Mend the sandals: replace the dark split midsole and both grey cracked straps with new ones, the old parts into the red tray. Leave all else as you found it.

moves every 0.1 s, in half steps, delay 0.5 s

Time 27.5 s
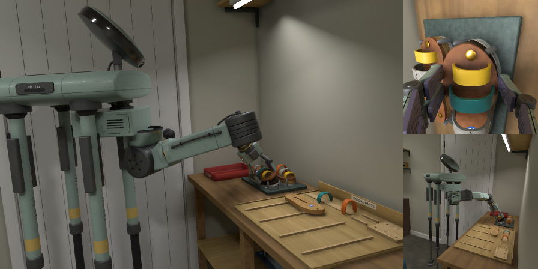C509 R562604599555582517422557476068e528541499

R498498499507500483500
R498498499507500483500
R496498501507502481500
R496496501507502481500
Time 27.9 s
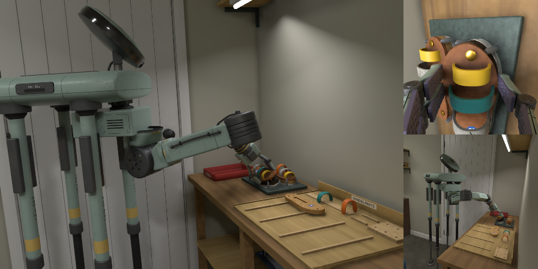C509 R561603599561577519426564477068e528541498

R496492501499504487500
R497486503490506497500
R497480505482510506500e513490543
R496478507477512510500e520504551
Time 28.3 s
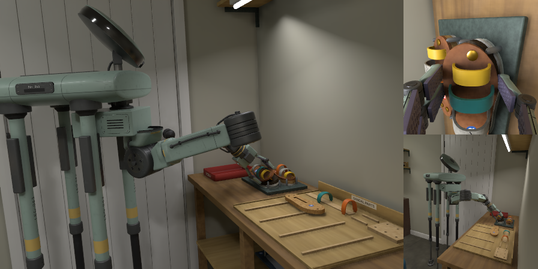C509 R560603599569569522435573479068e527541498

R498478508474514512500e518496557
R496480507474512512500
R495478509474512512500
R495478509474512512500
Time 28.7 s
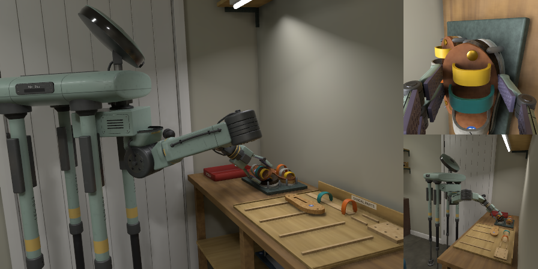C509 R559601599574565517439575477068e529539503

R497480510476512514500
R498482508475510516500
R500484508477508517500
R500484508476508519500e496480555
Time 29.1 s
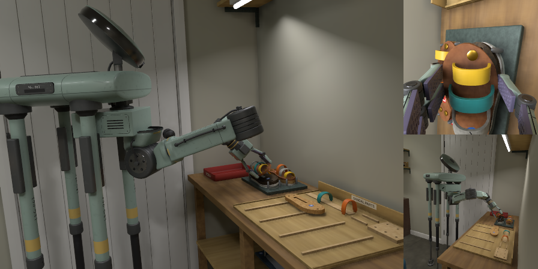C509 R558596601568573497430564469068e532536516

R502486507476508520500e494482552
R504488507477508523500
R506490508479508525500
R506490508479508525500
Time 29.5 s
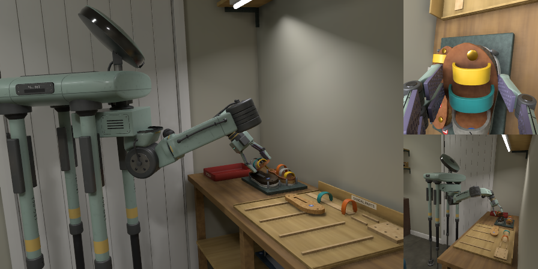C509 R558592603558578478420549465068e532533529

R508488508477508523500
R508488510476508520500e487492565
R508488510474508518500e473472571
R508488510479508517500e467468568
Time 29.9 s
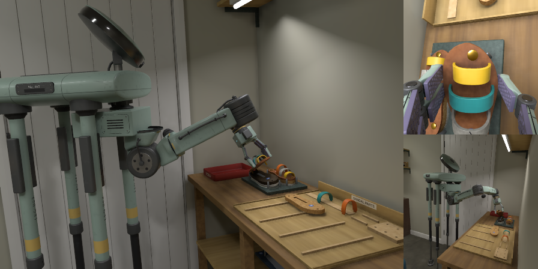C509 R558589605543582462411530465068e531531540

R504490507489504511500e476478543
hold
hold
R500500500501500498500
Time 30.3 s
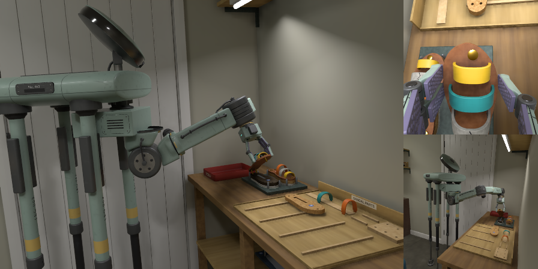C509 R560587607526580445406508468068e529530554

hold
R500500500
R503500495506500502500
R506502485521500508500
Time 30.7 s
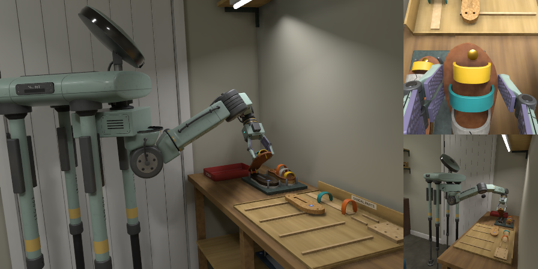C509 R561585609519577439405500470068e526527559

R508504477532500511500
R509504475536500512500
R509506475536500512500
R510512470534500511500e519522406
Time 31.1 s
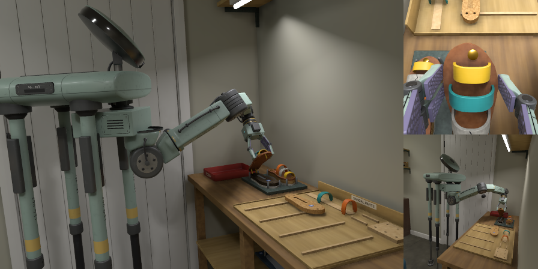C509 R561585609519577439405500470068e526527558

R510520463536502512500e520538396
R509524459534502511500e511536397
R506524454534500511500
R503524449536500512500
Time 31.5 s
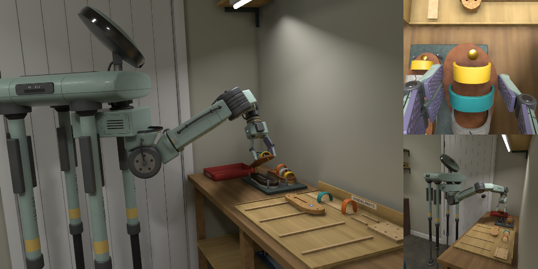C509 R563586604513590459405500470068e528525541

R503522435528500510500
R500520415515500506500
R498520400
R497516396
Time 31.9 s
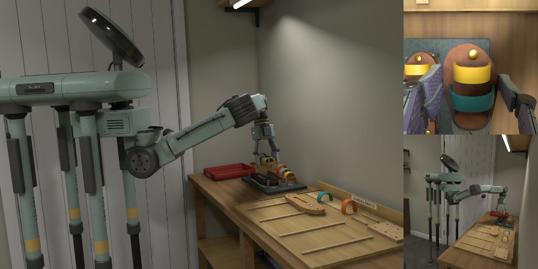C509 R565590596506598483404500470068e531532518

R495512393
R494512391
R495512395
R495512395
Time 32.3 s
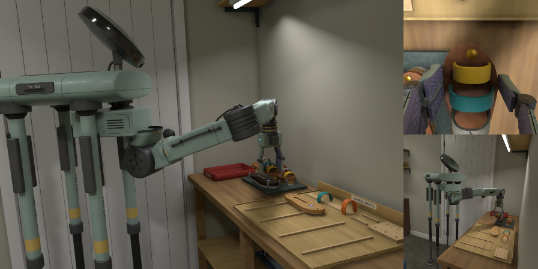C509 R565595580500600501404500470068e525538495

R495512395
R495514395
R495514395
R494512393
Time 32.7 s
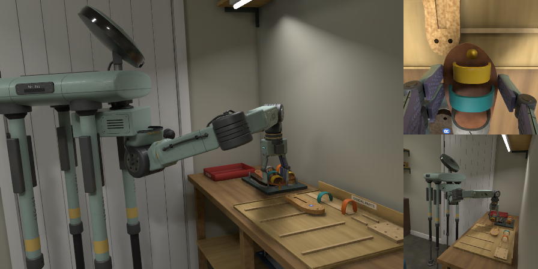C509 R564598556500600501405500470068e514540477

R496508414
R497504456
R500502492498498499500
hold
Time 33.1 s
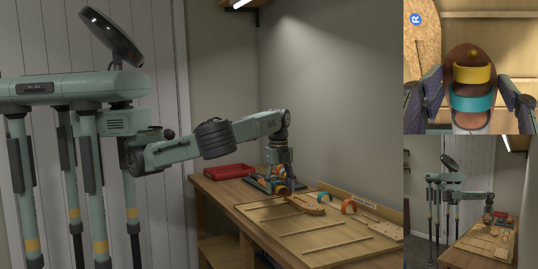C509 R563601533500600501405500470068e501544464

hold
hold
R499512502497500497500
R497526503493500496500
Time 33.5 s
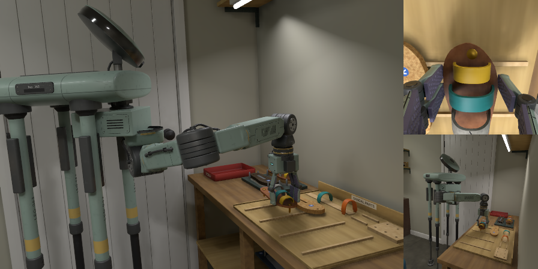C509 R562603519500600501405500470068e494545459

R499532504493500496500
R499532502
R500524500
R500516500
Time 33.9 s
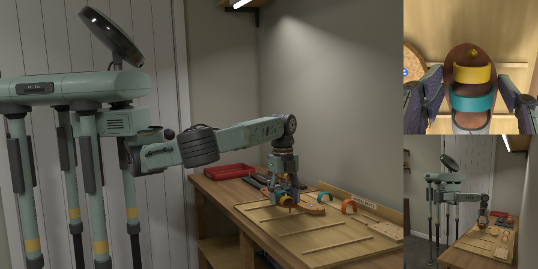C509 R562603519500600500405500470068e494545459

R500514500
R500512500500500500511
R498508499
hold
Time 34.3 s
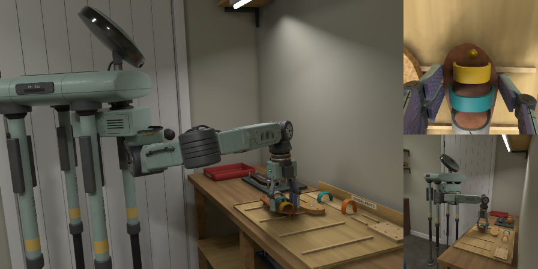C509 R562610520502600496405501469068e495547459

R500500500
hold
hold
hold
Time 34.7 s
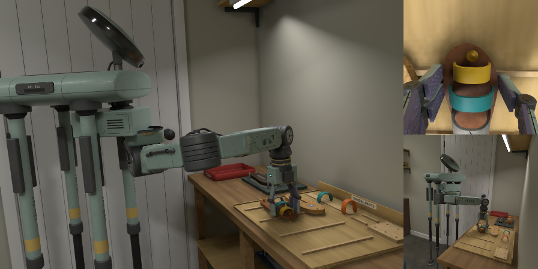C509 R562613520503600496405501469072e495548459

R501456504
R500416515502500501500
R502422546506500502500
R506450578509500505500
R509476598509500505500
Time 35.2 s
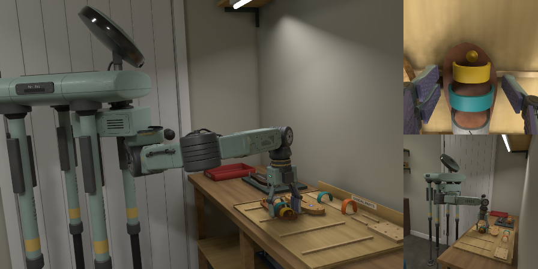C509 R562613520503600496405501469080e495548459

R509484604511500505500
R507488605512500503500
R507490605512502503500
R507490605512502503500
